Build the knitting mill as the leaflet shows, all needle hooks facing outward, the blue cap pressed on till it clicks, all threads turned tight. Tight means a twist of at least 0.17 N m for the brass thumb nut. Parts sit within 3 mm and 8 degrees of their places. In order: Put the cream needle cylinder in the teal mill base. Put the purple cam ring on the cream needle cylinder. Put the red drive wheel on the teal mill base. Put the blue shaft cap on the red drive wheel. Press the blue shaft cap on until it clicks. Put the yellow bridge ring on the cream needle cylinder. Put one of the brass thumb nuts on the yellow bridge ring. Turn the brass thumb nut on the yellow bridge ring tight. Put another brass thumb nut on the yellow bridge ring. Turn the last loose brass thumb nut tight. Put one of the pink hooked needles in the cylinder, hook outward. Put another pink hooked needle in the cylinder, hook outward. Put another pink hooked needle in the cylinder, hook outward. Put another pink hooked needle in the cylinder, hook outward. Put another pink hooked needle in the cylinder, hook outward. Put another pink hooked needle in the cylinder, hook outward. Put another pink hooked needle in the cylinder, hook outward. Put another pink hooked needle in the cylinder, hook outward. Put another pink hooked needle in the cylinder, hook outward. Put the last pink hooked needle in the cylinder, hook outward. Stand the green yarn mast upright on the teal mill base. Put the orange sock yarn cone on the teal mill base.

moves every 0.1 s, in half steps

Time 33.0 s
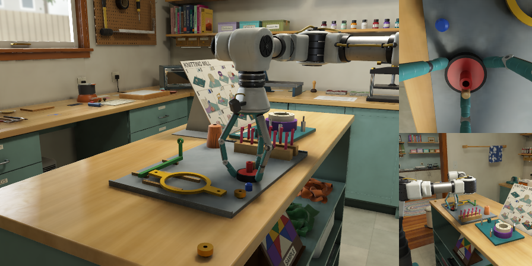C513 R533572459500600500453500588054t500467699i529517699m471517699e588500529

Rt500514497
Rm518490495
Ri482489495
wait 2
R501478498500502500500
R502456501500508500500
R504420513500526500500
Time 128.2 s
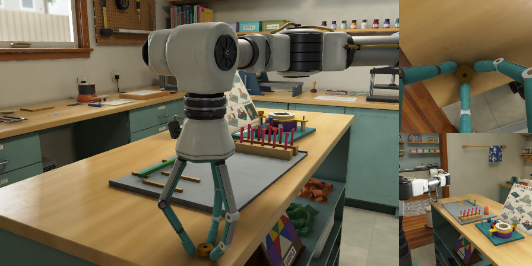C513 R507575380500600499599500512028t500480699i518510699m482510699e557503455

Rt500504500i496498500m504498500
Rt500504500i496498500m504498500
Rt500500501i496498500m504497500
Rt500502499i497498499m504498499
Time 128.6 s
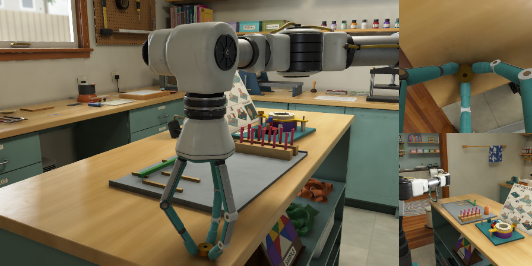C513 R507574380500600499599500512021t500482700i514508700m485508700e557503455

Rt500509497i490494496m511494496
Rt500515494i482490492m518490492
Rt500517494i480489491m521488490
Rt500515495m521487491
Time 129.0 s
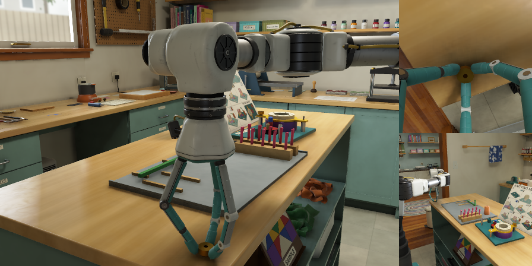C513 R507575380500600499599500512018t500485698i513507699m486509699e557503455

hold
hold
R503482499
R504460502500498500500
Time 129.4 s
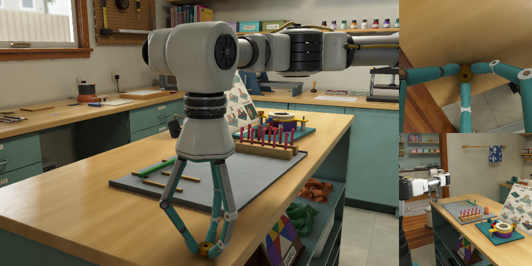C513 R507574380500600499599500512018t500485698i513507699m486508699e557503455

R507422513500490500500
R515394528500482500500
R529388560502476501500
R544400593502470501500i480491493
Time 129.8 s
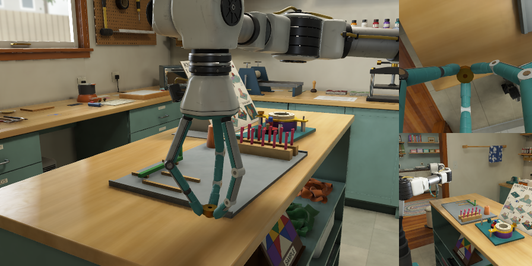C513 R509560384500600500598500520018t500485698i513507699m486508699e558495459

R556432622500466500500
R563460639501464498500
R568482646501460498500
R570494647501458498500
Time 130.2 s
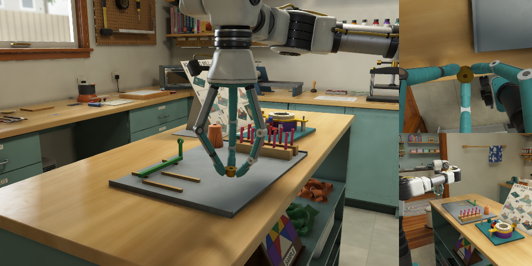C513 R518552405499600500592501539018t500485698i513508699m486508699e561492483

R570498647501456498500
R570498647501454498500
R568498646504452497500
R569498644504450497500
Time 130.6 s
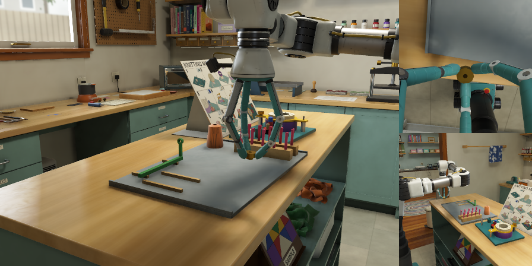C513 R531551433499600500577501564018t500485698i513508699m486508699e571494507

R567498643504448497500
R567498643501446498500
R567498643501446498500e611508616
R567498643503446499500e624488612
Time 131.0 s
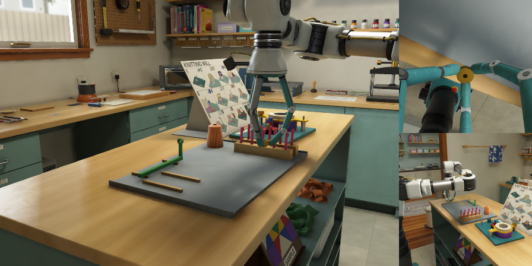C513 R542552457499600500554500584018t500485698i513508699m486508699e587496527

R567498643504444497500e628488600
R567498643504444497500e636498593
R567498643502444496500e638510581
R567498645501444498500
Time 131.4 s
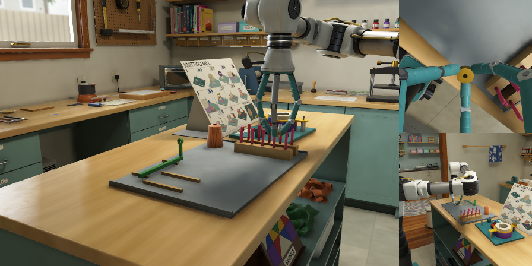C513 R551552478500600501529499596018t500485698i513508699m486508699e609495543

R569496644501444498500
R569498644503446499500
R567498643503446499500
R567498643503448499500
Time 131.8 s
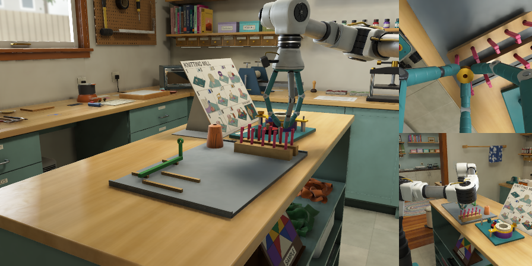C513 R564552505499600501495499600018t500485698i513508699m486508699e633497552

R567496643504448497500
R567496643504450497500
R567498643504452497500t500513496i480491492m521486490
R567498645501454498500
